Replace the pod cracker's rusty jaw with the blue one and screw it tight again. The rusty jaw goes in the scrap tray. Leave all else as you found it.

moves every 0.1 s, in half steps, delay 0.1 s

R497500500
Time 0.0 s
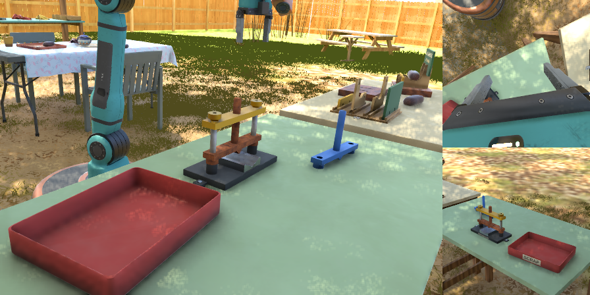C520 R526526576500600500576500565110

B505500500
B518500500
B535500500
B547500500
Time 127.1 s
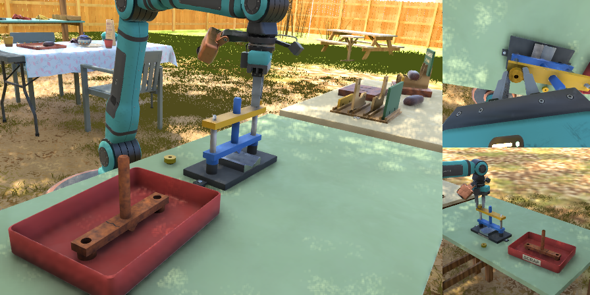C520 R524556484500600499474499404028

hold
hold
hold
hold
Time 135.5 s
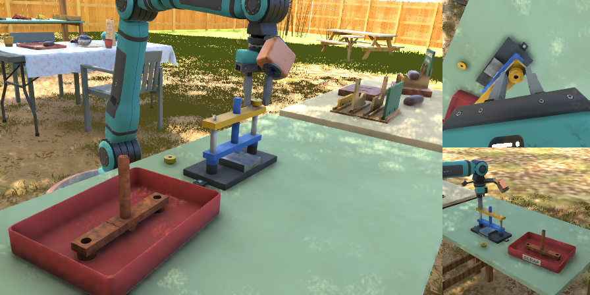C520 R524556484500600500591501541038

R497500500500356500500
R497498500502356499500
R497498500502356499500
R497498500502356499500
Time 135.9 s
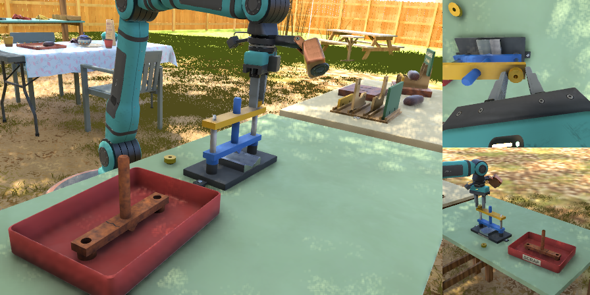C520 R524556484499600500531501595038

R496500501500356500500
R497500502500356500500
R498500501500356500500
R497500500502356499500
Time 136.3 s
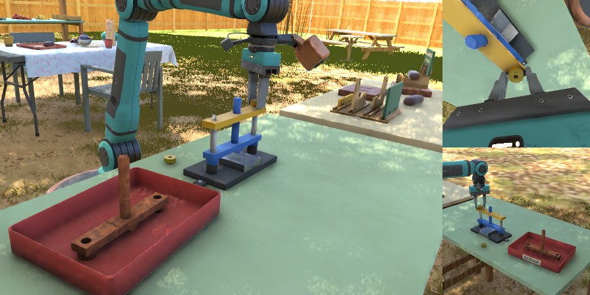C520 R524556484500600499451501587038

R497500500503356500500
R497498500501358502500
R497498500501360502500
R497498500500374500500
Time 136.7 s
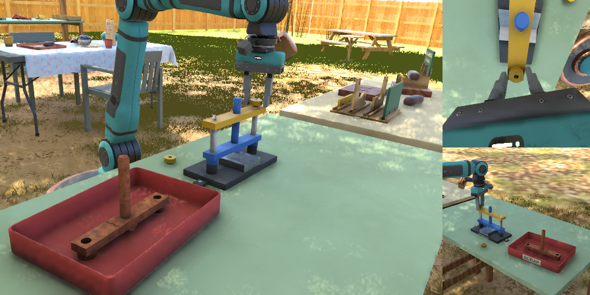C520 R524556484500600500403500523038

R497500500500396500500
R497500500500432500500
R498500501500470500462
R498500501500516500500
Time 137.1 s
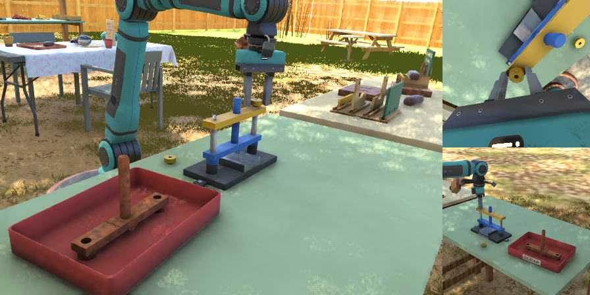C520 R524556484500600500406500467038

R496500501500556500500
R498500501500596500500
R498500501500622500500
R498500501500638500500
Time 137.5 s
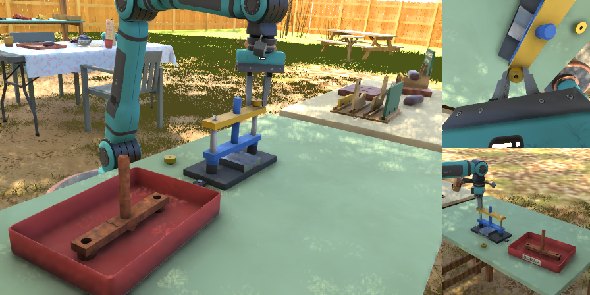C520 R524556484500600500400500500028

R498500501500642500500
R498500501500644497500
R498500501500644497500
R498500501499644498500
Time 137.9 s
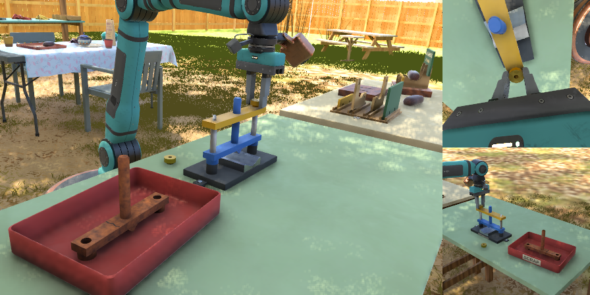C520 R524556484499600500431500572028

R498500501499644498500
R498500501499644498500
R498500501499646498500
R498500501499646498500
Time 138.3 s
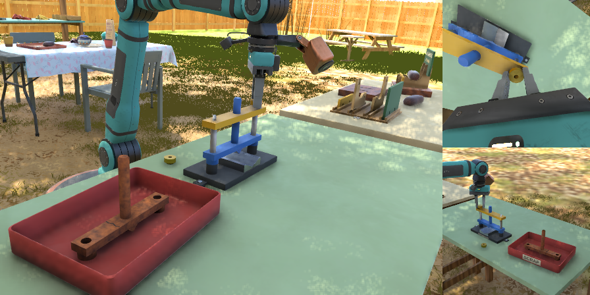C520 R524556484500600500507500600028

R498500501499646498500
R498500501499644498500
R498500501500644500500
R498500501500644500500
